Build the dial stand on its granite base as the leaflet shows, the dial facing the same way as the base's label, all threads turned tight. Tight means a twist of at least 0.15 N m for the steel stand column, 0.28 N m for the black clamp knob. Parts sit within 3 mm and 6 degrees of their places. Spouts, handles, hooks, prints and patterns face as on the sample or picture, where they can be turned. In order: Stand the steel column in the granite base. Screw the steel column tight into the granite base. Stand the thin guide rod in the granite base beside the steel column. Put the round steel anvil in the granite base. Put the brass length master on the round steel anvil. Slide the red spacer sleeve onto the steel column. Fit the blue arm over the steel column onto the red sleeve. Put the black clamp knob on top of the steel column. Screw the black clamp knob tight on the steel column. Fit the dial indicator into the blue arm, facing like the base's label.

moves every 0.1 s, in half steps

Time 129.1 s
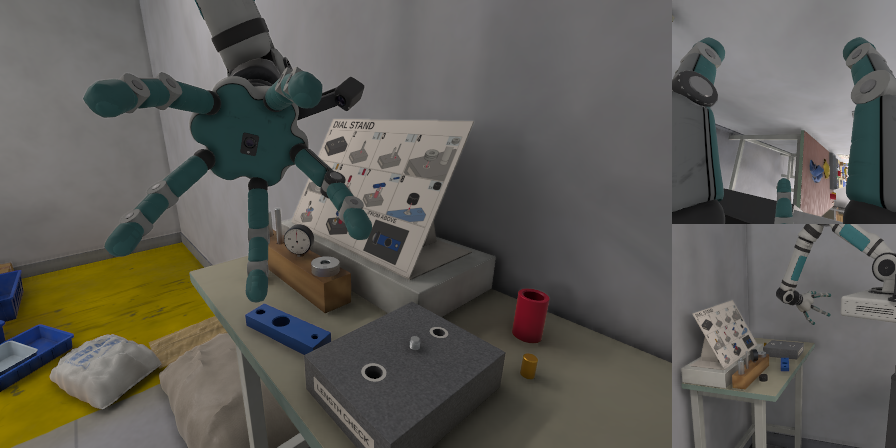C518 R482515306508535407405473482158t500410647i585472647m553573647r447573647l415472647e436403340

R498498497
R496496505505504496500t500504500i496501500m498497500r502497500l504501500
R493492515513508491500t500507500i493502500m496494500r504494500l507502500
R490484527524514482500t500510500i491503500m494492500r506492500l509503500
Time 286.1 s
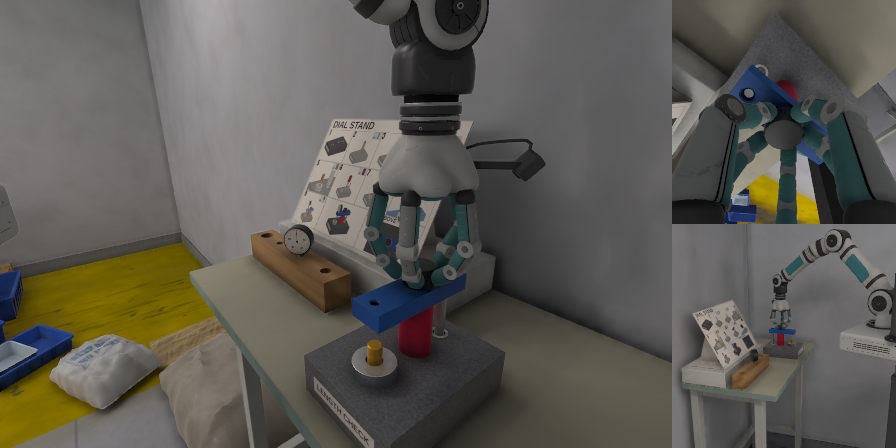C518 R523544338499600500409499459035t500475647i524492646m518518646r489524647l475496647e436431319

Rt500499500m500501500r499500500l500499500
R497498500i501501499r499500499l500499499
Rt500497499i503500499m501503499r497502499l498498499
Rt500494499i507498500m502506499r494503499l494496499
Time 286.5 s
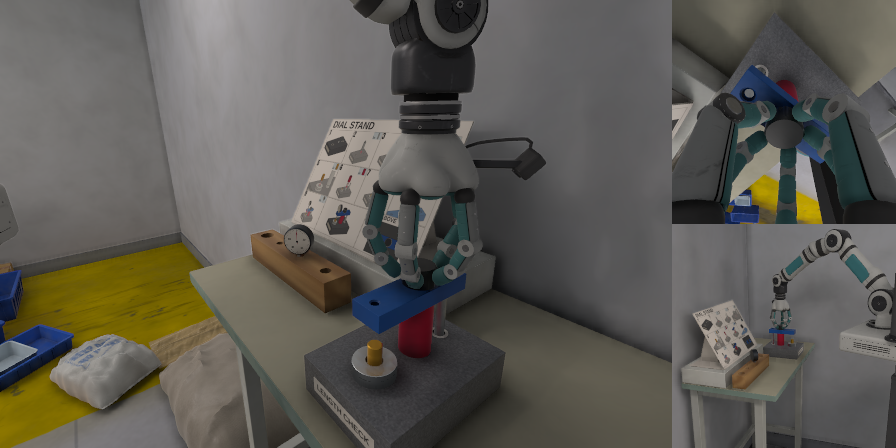C518 R523544338500600500408499461039t500473647i526492646m519520647r487525646l474495646e436431319

Rt500495500m501508500r494502500l495496500
Ri504498501m500505500
R498498497i501499501m499502501r498499501
R498480497l500499500
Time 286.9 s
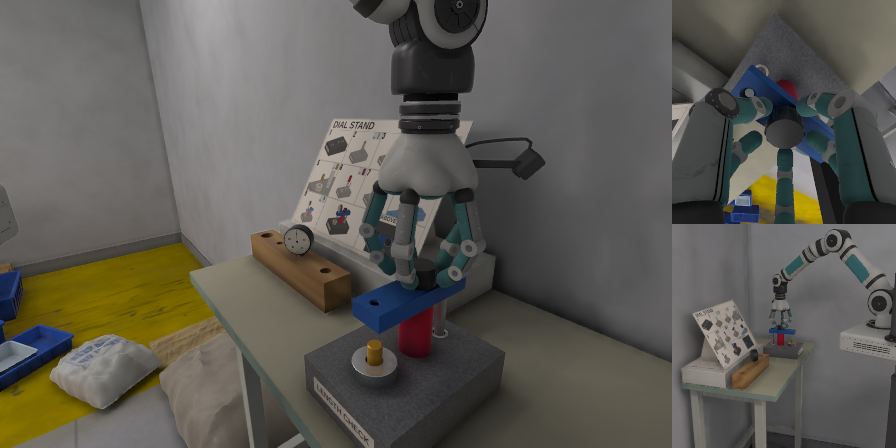C518 R523544338499600500408499461049t500468647i531490646m519526646r482527646l469491646e436431319

R499460498t500498500i501499500m500501500r499500500l499499500
R492456509500498497500t500495500i504498500m502504500r497503500l496498500
R481466524502492496500t500492500i507498500m505507500r495506500l492497500
R467478547503484488500t500490500i510497500m506509500r493509500l490496500
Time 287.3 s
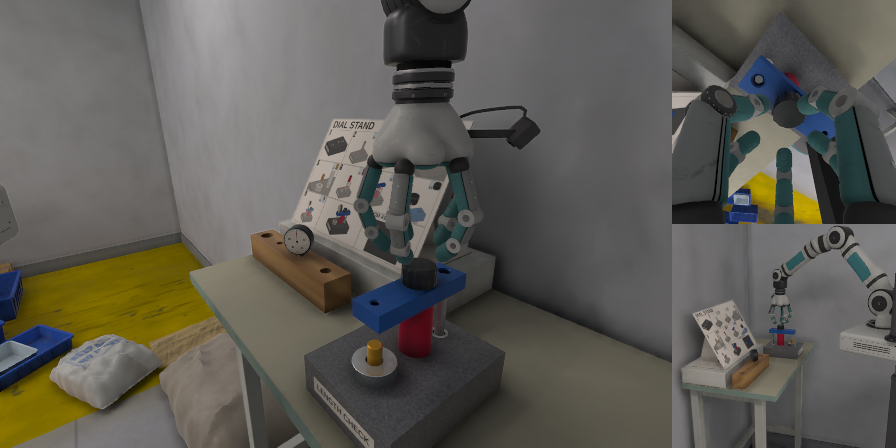C518 R522537340501600500408501460053t500465647i533489646m520528647r480528647l467490646e432427319

R458488564505478479500l492497500
R449494572507474472500r497504500
R447496574510472470500
R445498578510470473500
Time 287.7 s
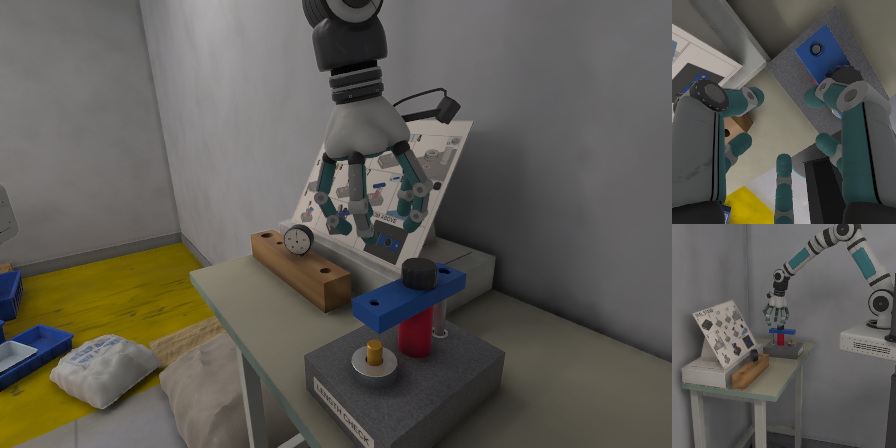C518 R513535355517598506418517445071t500456647i542487646m525535647r474535647l458486646e419418321

R443500584507466475500
R437502594503460483500
R433500601498456494500
R438502601494458505500
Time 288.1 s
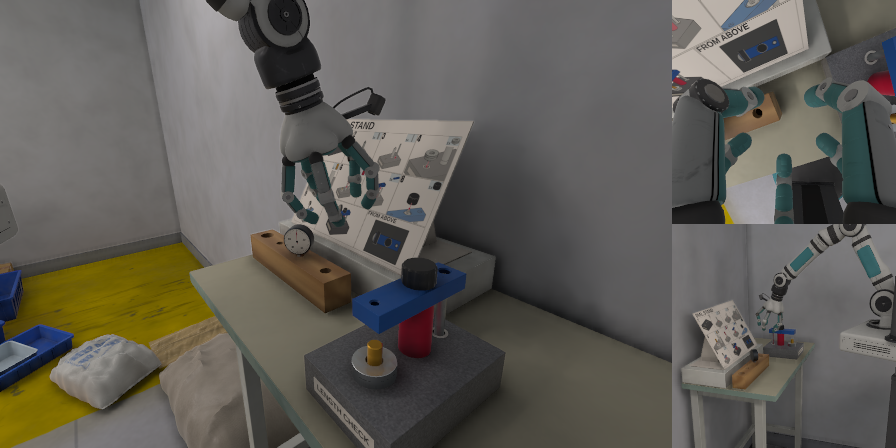C518 R498535378528594516444530423071t500456647i542486646m526536647r474535647l458486646e410415325

R442506593488460514500
R447510584483464520500
R453514577481470524500
R458528568481474524500
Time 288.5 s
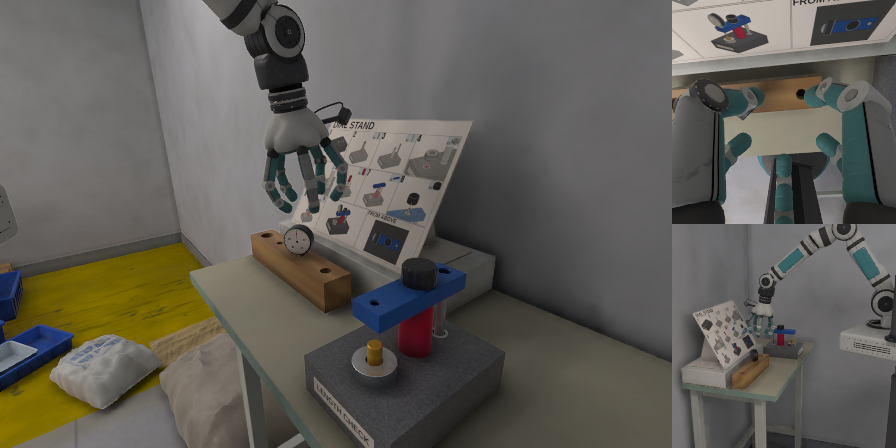C518 R487537395514598511462516409071t500456647i542486646m526536647r474535647l458486646e413420336

R464540562483476520500
R472542543488482514500
R484540522493490508500
R494526505
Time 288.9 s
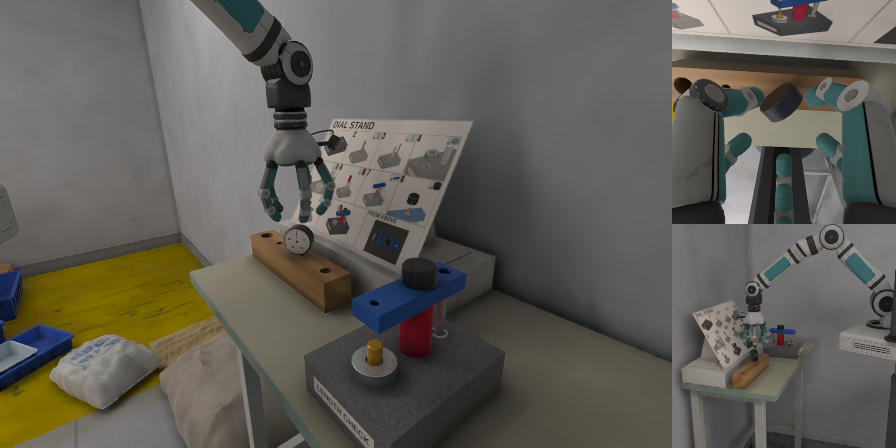C518 R479547407500600499476499403071t500456647i542486646m526536647r474535647l458486646e418429347

hold
hold
hold
hold
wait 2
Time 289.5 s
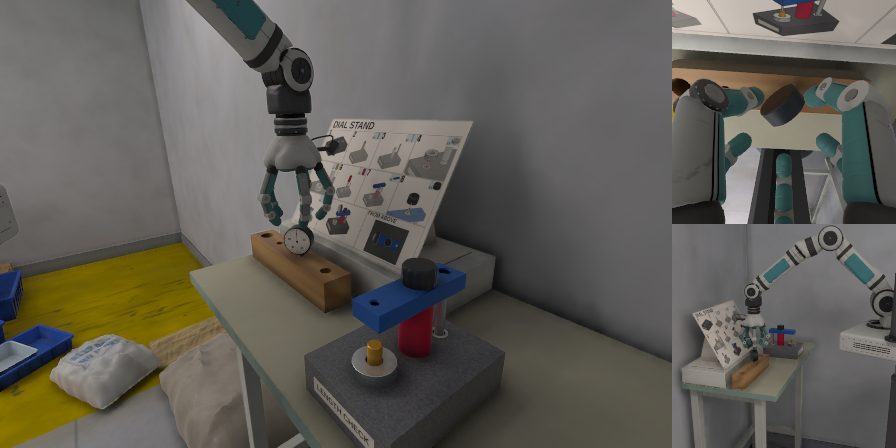C518 R479549407500600500476500403071t500456647i542486646m526536647r474535647l458486646e419429347

R500500497
hold
hold
hold
R498518497
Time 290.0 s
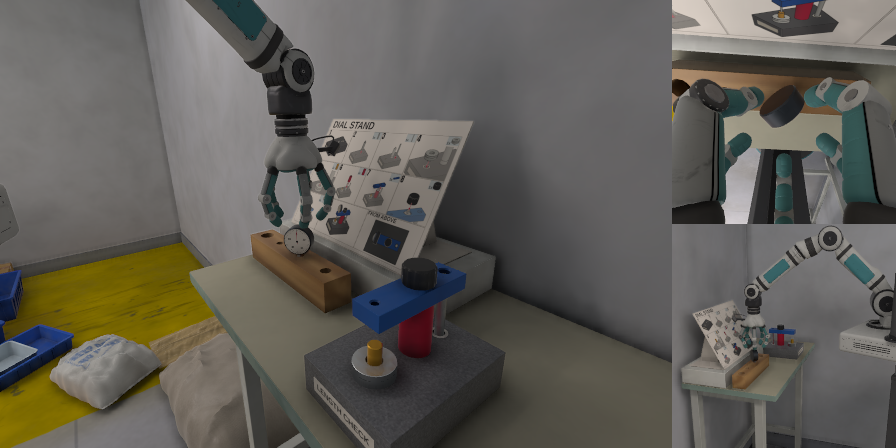C518 R480549407500600500476500403071t500456647i542486646m526536647r474535647l458486646e419430348

R496538495
R498546497
R499542498t500502500i499500500m499498500r501498500l501501500
R498536497t500505500i495501500m497496500r503496500l504502500
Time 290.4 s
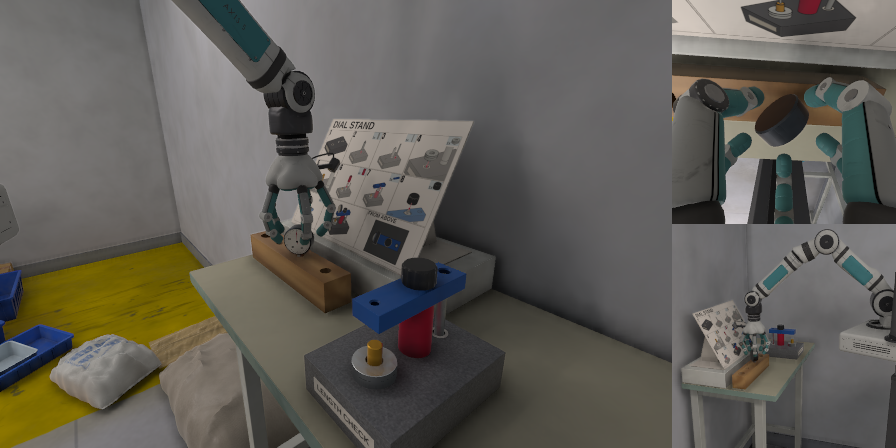C518 R479558407500600499476499403071t500456647i542486646m525536647r475535647l458486646e422433350

R498526497t500505500r503496500
R498512497t500505500i496502500m497496500r503496500l504501500
Rt500505500i496502500m497496500r503496500l504501500
Rt500505500i496502500m497496500r503496500l504501500
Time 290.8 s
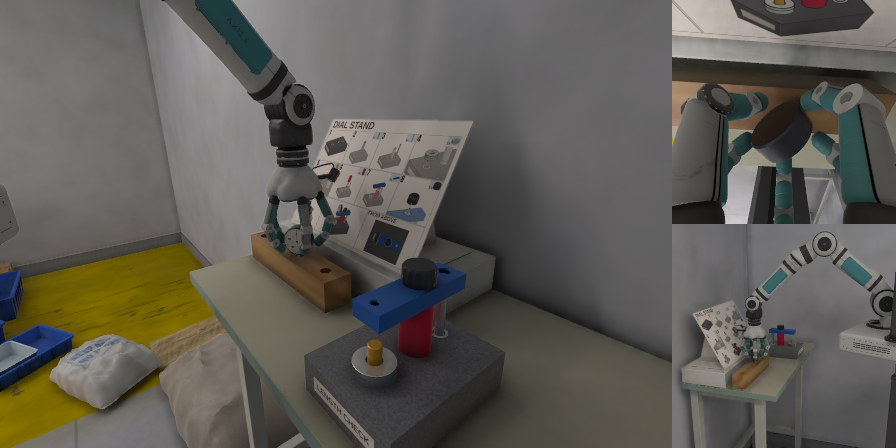C518 R479562407500600500476499403059t500463647i537488646m522531647r478530647l463488646e423435351

Rt500505500i496501500m497496500r503496500l504501500
Rt500505500i495501500m497496500r503496500l504501500
Rt500505500i500499500m497496500r503496500l500499500
Rt500505500m497496500r503496500l499500500
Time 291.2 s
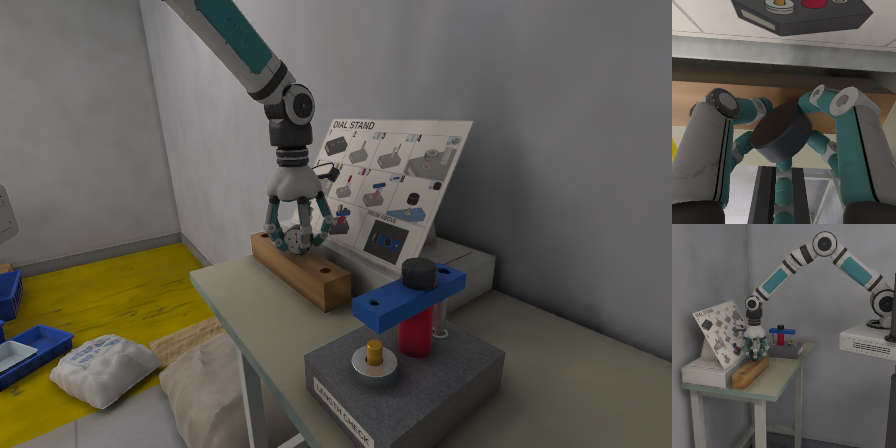C518 R479562407500600500476500403047t500469647i535489647m519526647r481526647l465489647e423435351

Rt500505500i501500500m497496500r503496500
Rt500505500m497496500r503495500
Rt500505500m497496500r503495500
Rt500505500m497496500r503495500
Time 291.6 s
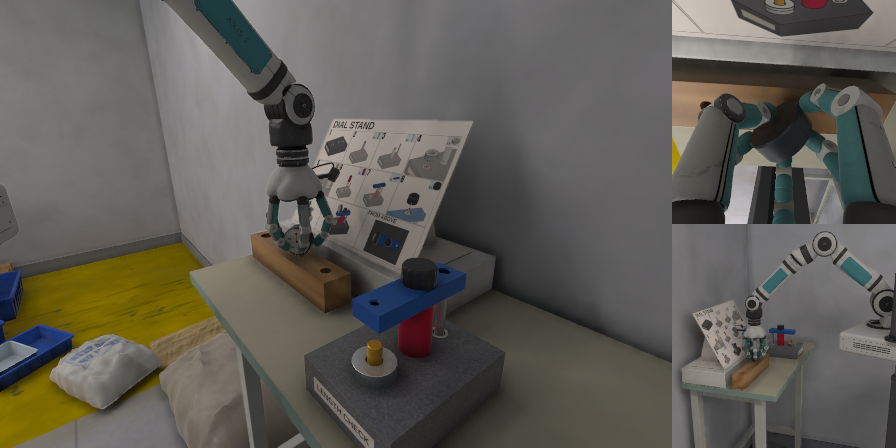C518 R479562407500600500476500403036t500475647i536489647m515522647r485521647l464489647e423435351

Rt500505500m497496500r504495500
Rt500501500m497496500r504495500
Rt500499500m497496500r504495500
Rm497495500r504495500
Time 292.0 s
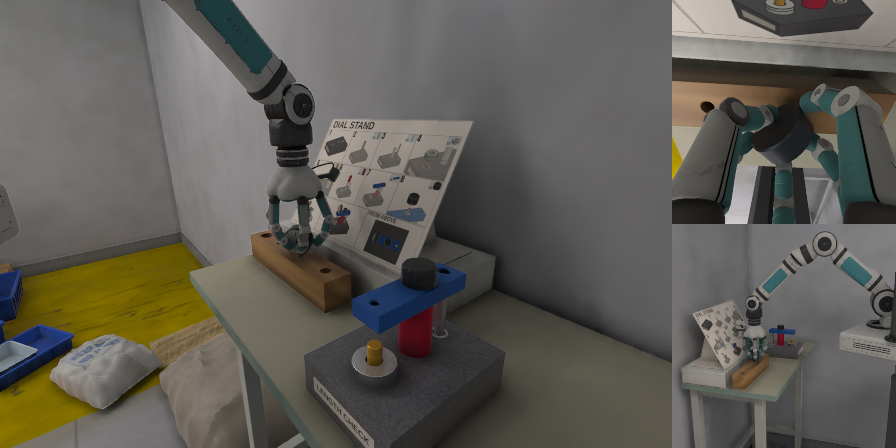C518 R479562407500600500476500403027t500478647i536489647m513518647r488516647l464489647e423435351

Rm497495500r504495500
Rm497495500r501498499
Rm497495500
Rt500502499i498500499m499498499r502498498l501500500
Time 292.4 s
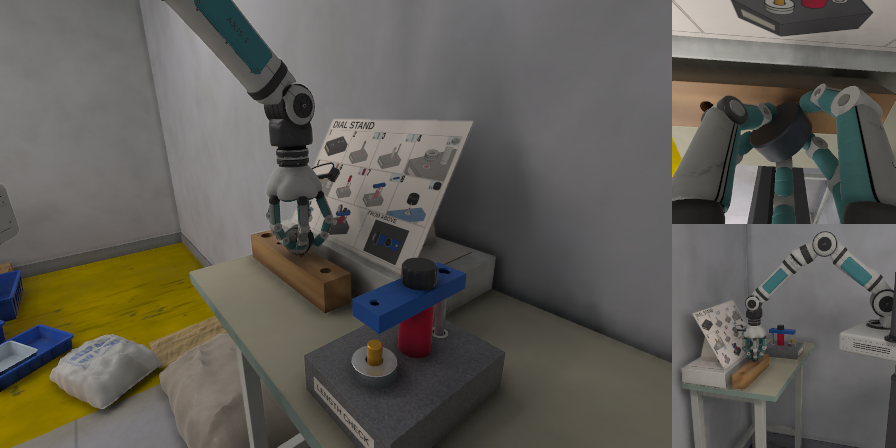C518 R479562407500600500476500403022t500476647i536489647m510513647r491513648l464489647e423435351

Rt500507497i491502498m496494496r506491496l508502498
Rt500512494i485504495m492489491r510486492l515504495
Rt500516492i481506492m489485488r511483488l519506492
Rm491486490r510484489l517505493
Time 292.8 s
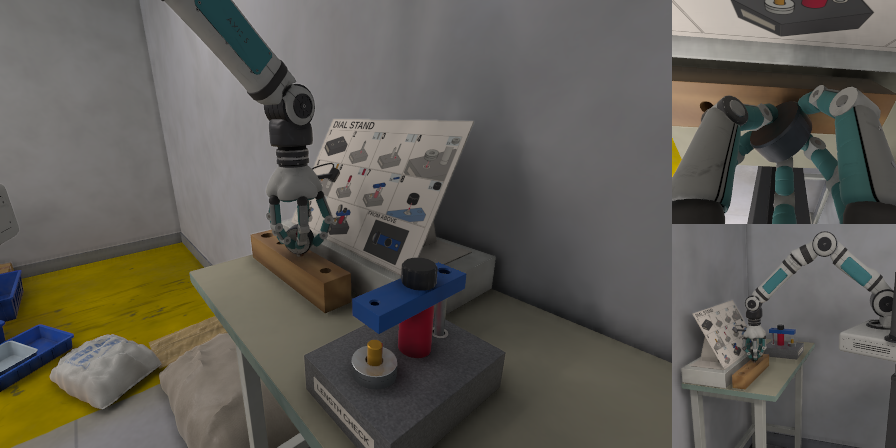C518 R479562407500600500476500403017t500477647i534489647m508512646r493511647l466489646e423435351

hold
Rt500514493m493487491r509485490
Rr508485490
R499494498
R499474498
R500452497
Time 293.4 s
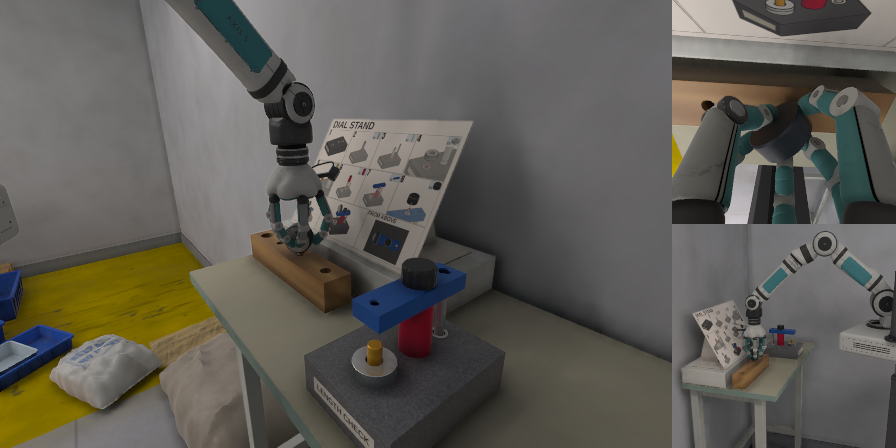C518 R479560407500600500476500403017t500477647i533490646m507511645r493511646l467490646e422434351

R499436496
R499428496i482505493m494487492l517504493
R500416493503500498500
R503408483506504495500
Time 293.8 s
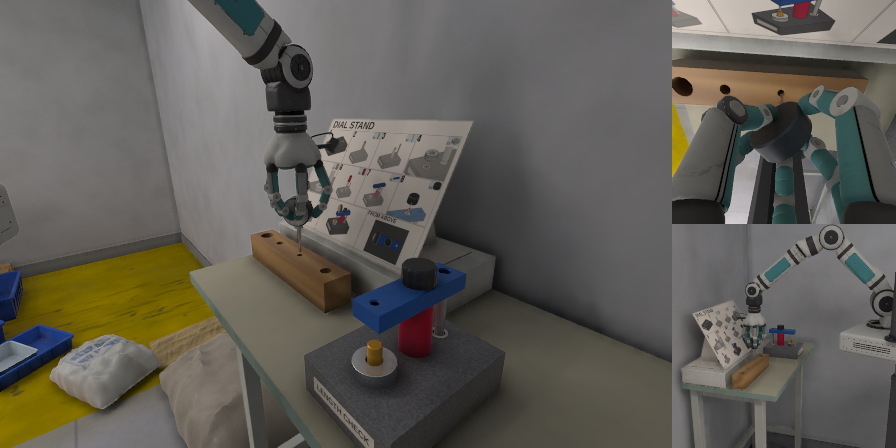C518 R479548407500600500476500403017t500477647i533490646m507511645r493511646l467490646e417427346

R510414460512508489500
R516428438516512481500i482504493m495486492r507484490
R520444423519516479500
R523460413521520477500
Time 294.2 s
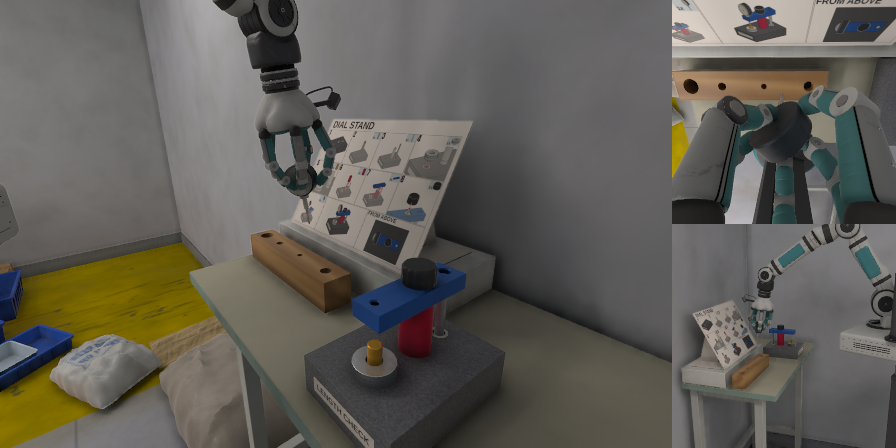C518 R483530397511599510470513405017t500477647i533489646m507511645r493511646l467490646e407416331

R531472400515524479500
R535476389509526486500
R538482383505528494500
R540486379500530500500m495487492r506484490l517503493
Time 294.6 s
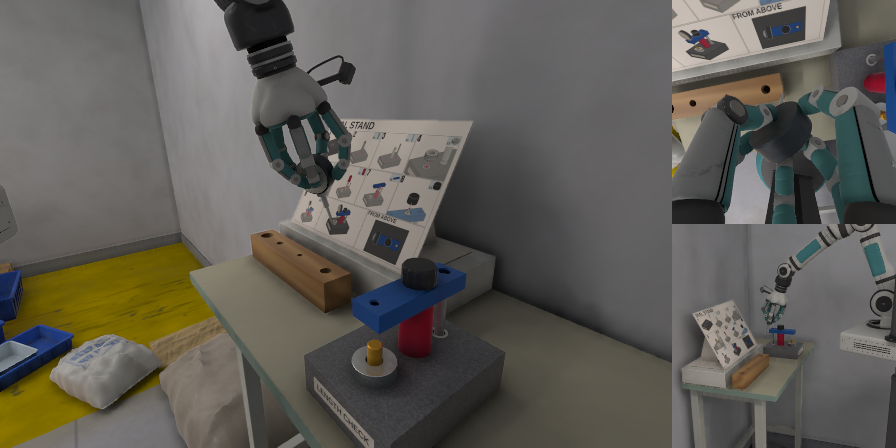C518 R492524372527595516454528416017t500477647i533489646m507511645r493511646l467490646e400410319

R538486383494530509500
R538486390491528519500
R537490398489526526500
R534492405490524530500t500515493m496487493r505485491
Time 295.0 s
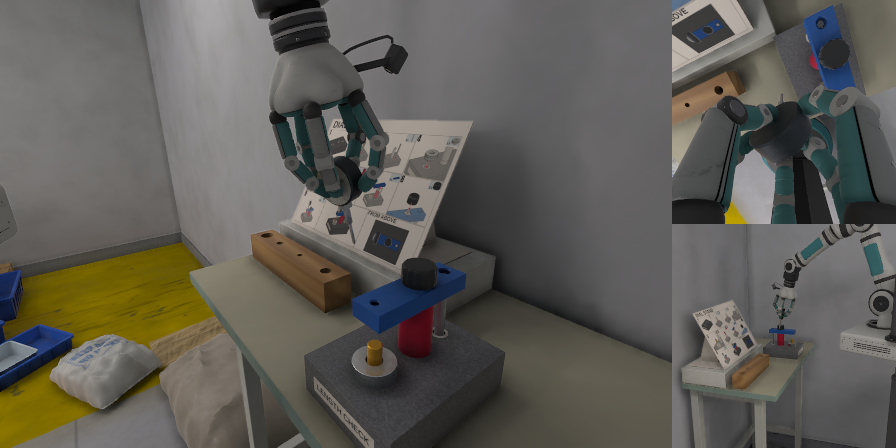C518 R500522348518598507434517427017t500477647i533489646m507511645r493511646l467489646e405411315

R532494409491524529500
R530498413492522523500
R523504431493516515500
R514506452498510507500
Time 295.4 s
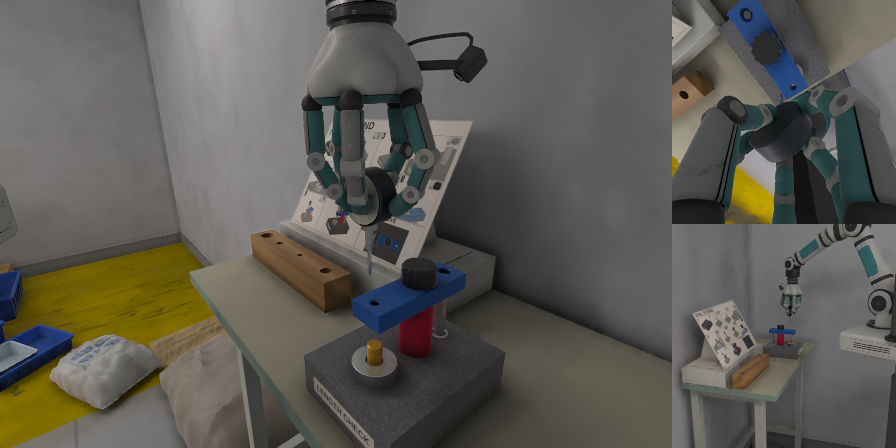C518 R506522331502600501422502437017t500477647i533489646m507511646r493510646l467489646e415415313

R507504475500506503500
hold
Rt500515492i481505492m497487493l518503493
hold
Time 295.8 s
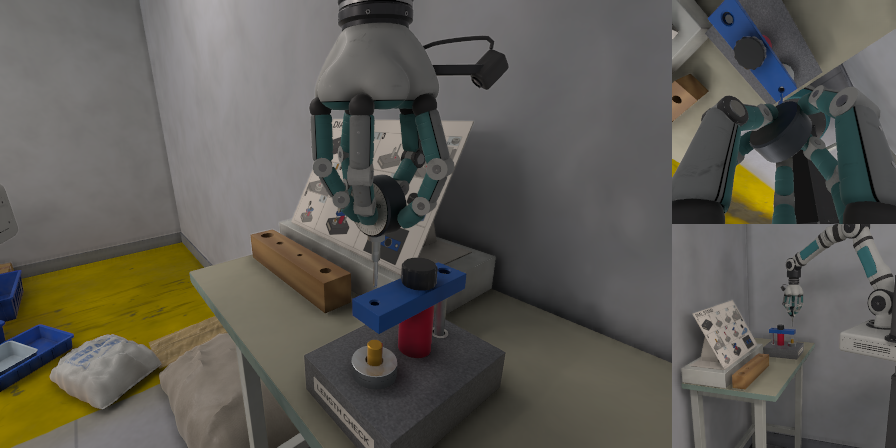C518 R508523327499600500420499440017t500477647i533489646m507511646r493510646l467489646e417416312

hold
Rm498487493r504485492
R496506498499500498500
R496520498496500495500
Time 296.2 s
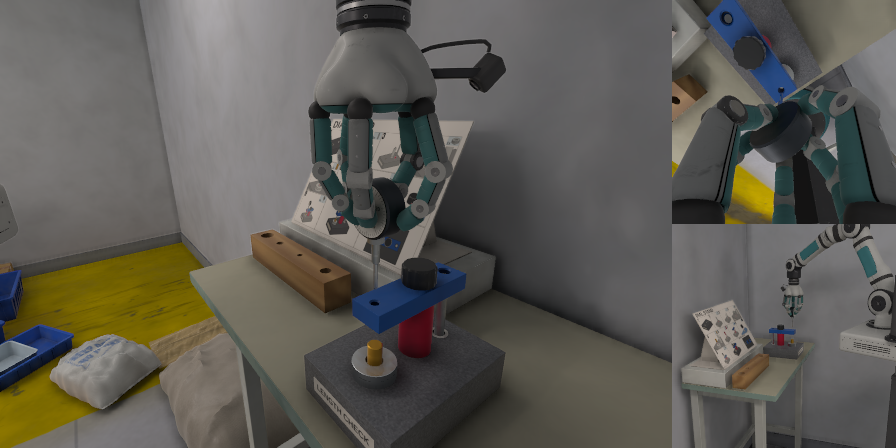C518 R507524327500600499420500440017t500477647i533489646m508511646r493510646l467489646e417416312

R496524498495500494500
R497520500
R497520500
R499524498
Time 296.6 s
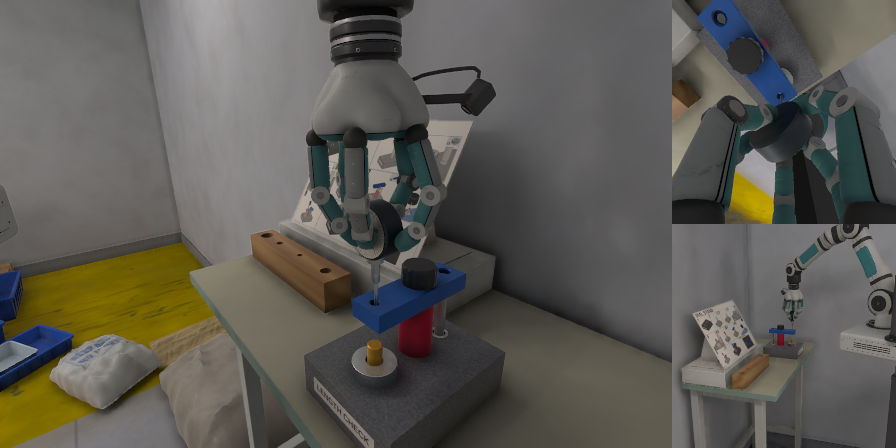C518 R507530327502600497420500440017t500477647i533489646m508511646r493510646l467489646e418417313

R500528497
R498530497
R498530497m499487494r503485492l518504492
R498530497
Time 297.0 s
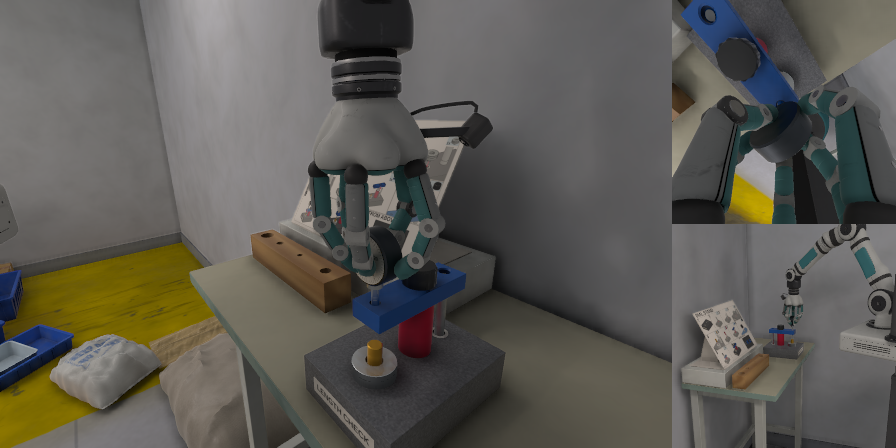C518 R507537327502600497420500440017t500477647i533489646m508511646r493510646l467489646e421419313

R499526498
R499522498
R499514498
hold
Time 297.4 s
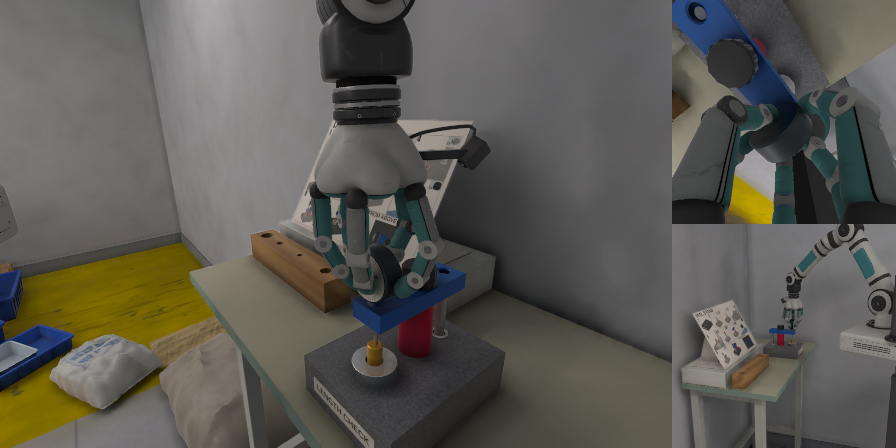C518 R507541327502600497420500440017t500477647i533489646m508511646r493510646l467489646e423420314

hold
Rt500508497i490502497m499494498r501493497l509502497
Rt500501500i499500500m500499500r500499500l501500500
Rt500499500i501500500m501500500r500501500l499500500
Rm501500500r499500500
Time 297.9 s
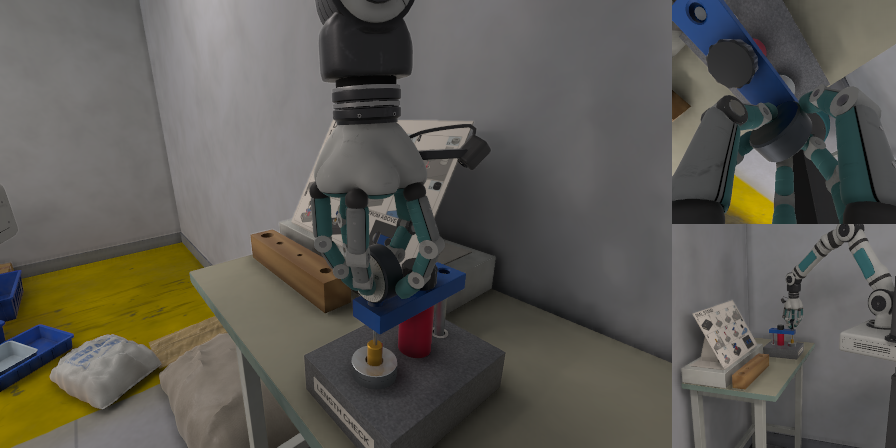C518 R507541327503600497420501440019t500475647i535489647m508512646r493512647l465489646e423420314

Rt500499499i500500499m501501499r499500499
R497498500i500500499r498501500l499499500
Rt500495500i504498500m504504500r496504500l495498500
Rt500490499i509497500m509511500r491511499l491497500
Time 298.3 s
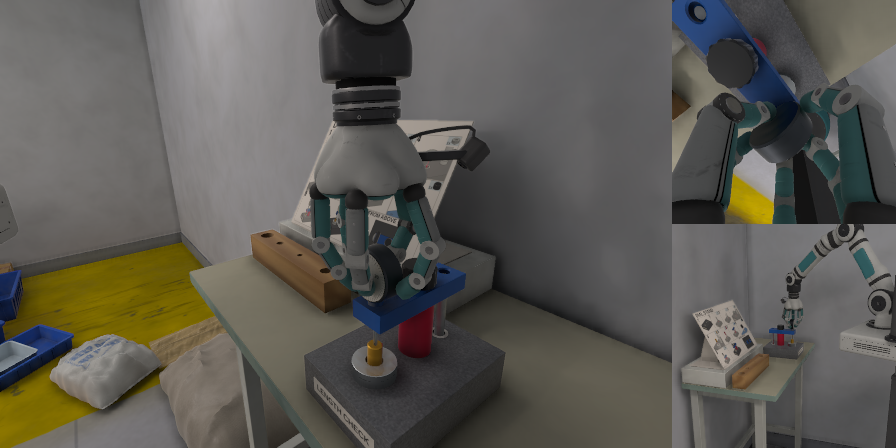C518 R507541327502600497420500440022t500474647i536489646m509513646r492513647l465489646e423420314

Rt500488500i511496501m512516501r489515500l489496501
Rt500489500i511496500m512517501r487518500l488496501
Rt500491500i509497500m510514501r489515501l489497500
Ri505498500l494498500
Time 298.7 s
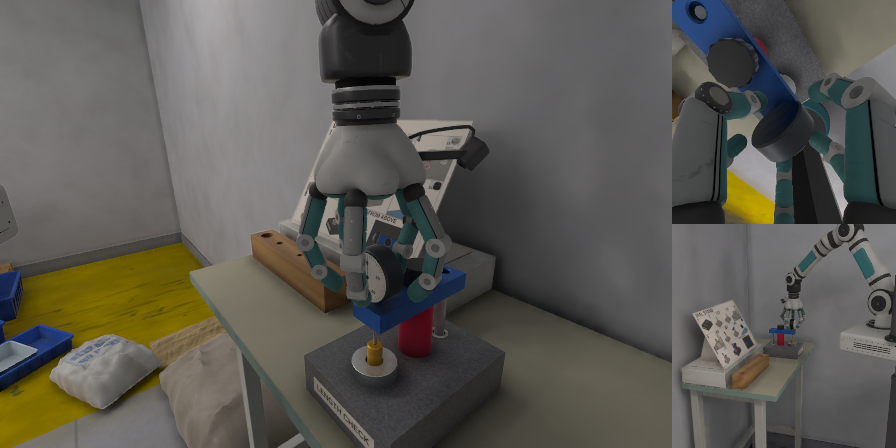C518 R507541327502600497420500440061t500460647i549484647m522530647r478530646l451484647e423420314

Rt500497500l498499500
R498498497500502500500i499500500l501500500
Ri498501500l502501500
Ri497501500l502501500
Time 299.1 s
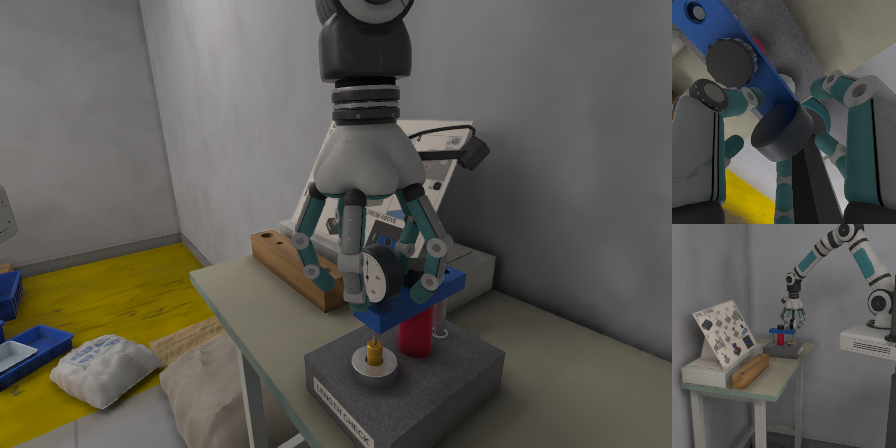C518 R507541327502600497420500441070t500457646i549484647m525535647r475535647l450484647e423420314

Ri497501500l503501500
Ri497501500l503501500
Ri497501500l503501500
Ri497501500l503501500
Ri497501500l503501500
Ri497501500l503501500
Ri497501500l503501500
Ri497501500l503501500
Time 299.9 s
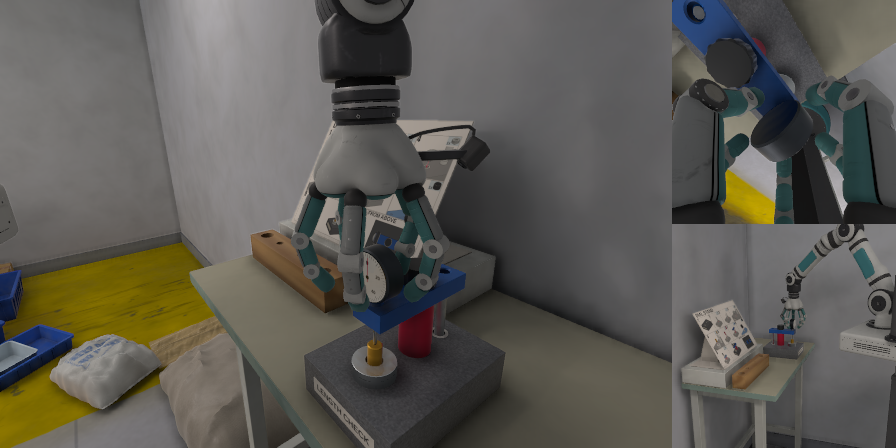C518 R507541327502600497420500441070t500457646i543486647m525535647r475535647l456486647e423420314

Rl503501500
hold
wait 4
R499496498
R499484498
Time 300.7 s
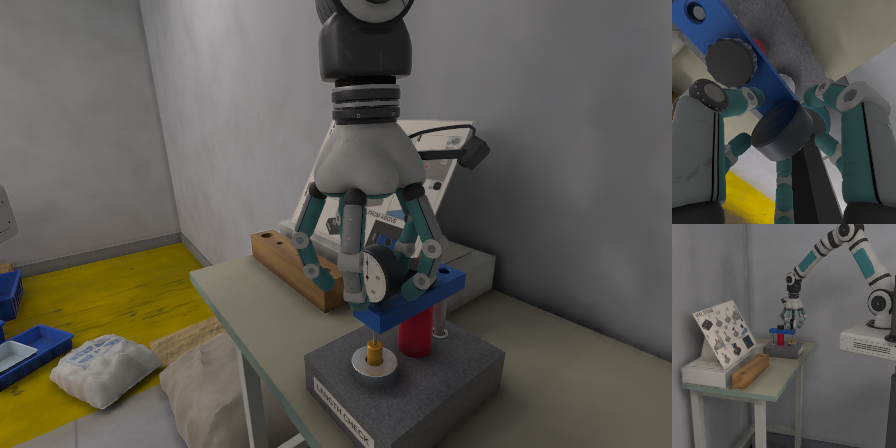C518 R507541327502600497420500441070t500457646i542486647m525535647r475535647l458487647e423420314

R499466498
R499452498
R499446498t500499500i501500500m501502500r499501500l499500500
R496438498500500497500t500498500i502500500r499502500l499499500
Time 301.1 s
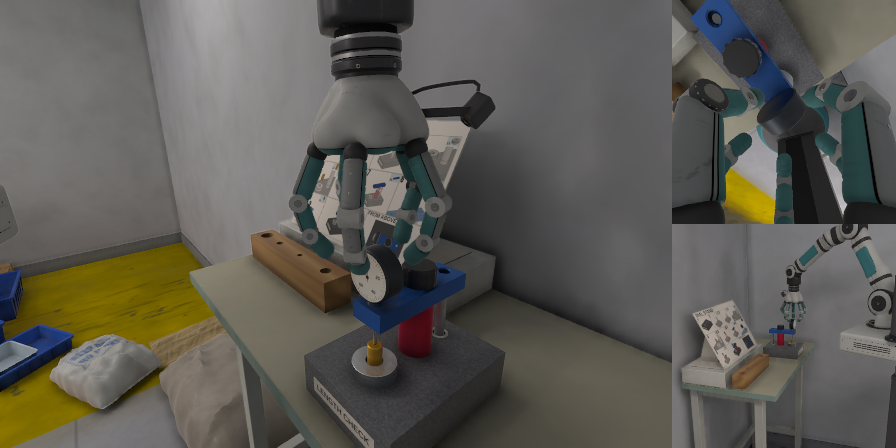C518 R507530327503600497420501441071t500456646i542486647m526535647r474535647l458487647e419417313

R490434497501500494500m501502500
R479440495503500488500r499501500
R470452493504498482500l499500500
R458464491506498478500
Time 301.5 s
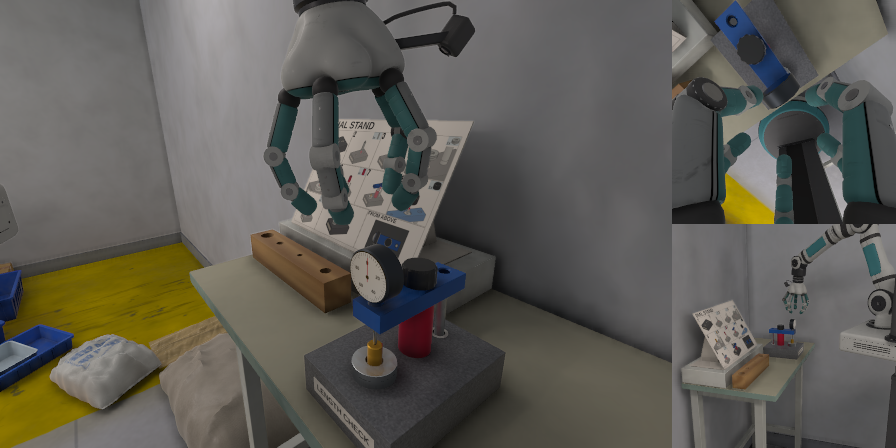C518 R504519326512599499420509440074t500455646i543486647m526537647r474537647l457486647e406411311

R450474490508500477500
R444484489506500478500
R444490489506500481500
R456498490503500488500
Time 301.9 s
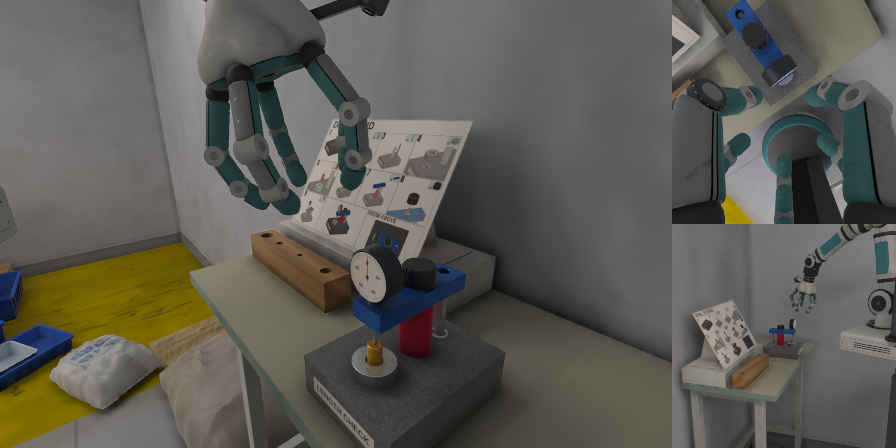C518 R492515324529595505424526441074t500455646i543486647m526537647r473537647l457486647e387407307

R468504494501500494500
R483506497502500499500
hold
hold
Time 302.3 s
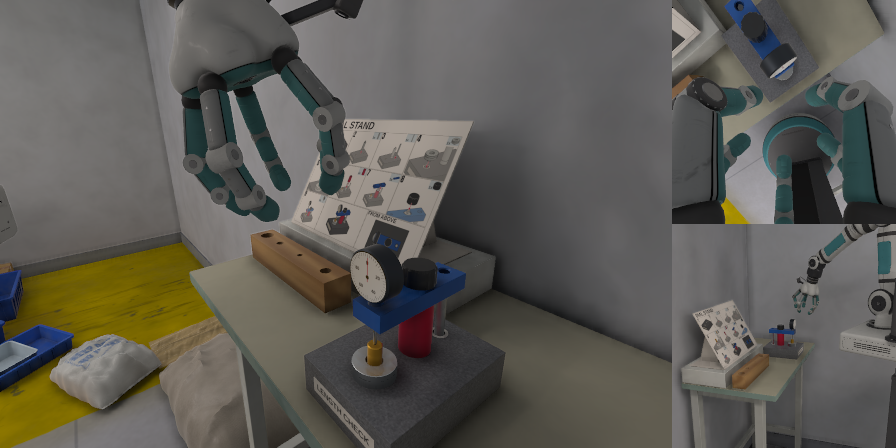C518 R489516324531595505424528441074t500455646i543486647m526537647r473537647l457486647e382406306

hold
hold
hold
hold
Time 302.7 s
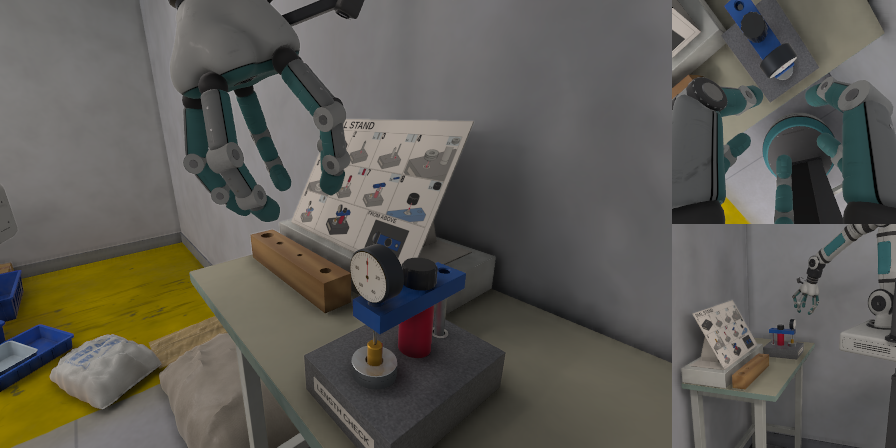C518 R489516324531595505424528441074t500455646i543486647m526537647r473537647l457486647e382406306

hold
hold
hold
hold
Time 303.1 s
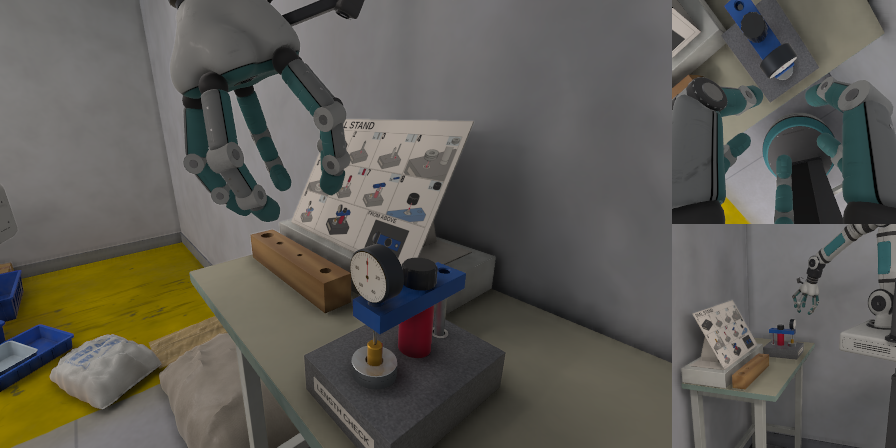C518 R489516324531595505424528441074t500455646i543486647m526537647r473537647l457486647e382406306

done
